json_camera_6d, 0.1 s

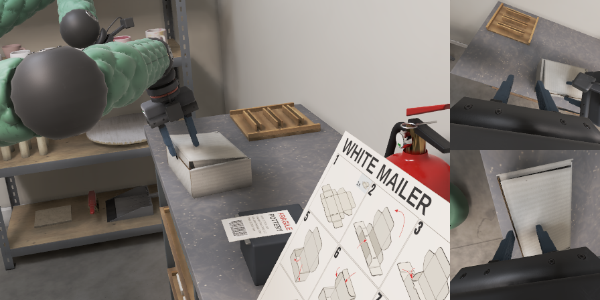R -93 -10 1301, 28 87 41, 90 -39 21, 45. L -185 -154 1409, 68 57 46, 33 31 -89, 46. Base. Camera 1331, -7 -93 -36
{"right": {"position": [-0.093, -0.010, 1.301], "rotation": [-0.340, -0.313, 0.887, 0.897, -0.392, 0.205], "gripper": 0.045}, "left": {"position": [-0.185, -0.154, 1.409], "rotation": [0.652, -0.758, -0.022, 0.333, 0.312, -0.890], "gripper": 0.046}, "base": [0.000, 0.000, 0.000]}

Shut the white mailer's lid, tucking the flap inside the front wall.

{"right": {"position": [-0.092, -0.005, 1.303], "rotation": [-0.335, -0.311, 0.889, 0.934, -0.236, 0.270], "gripper": 0.045}, "left": {"position": [-0.186, -0.154, 1.409], "rotation": [0.652, -0.758, -0.022, 0.333, 0.312, -0.890], "gripper": 0.046}, "base": [0.000, 0.000, 0.000]}
